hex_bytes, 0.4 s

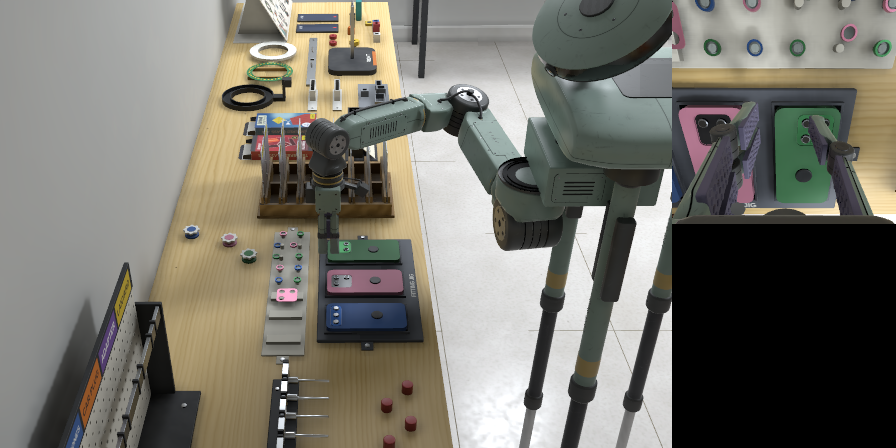R -23 1048 1516, 0 100 0, 0 0 100, 47. Base. Camera 1120, 0 55 83, 100 1 0

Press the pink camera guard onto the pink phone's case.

AC04138028008008009B2800800800
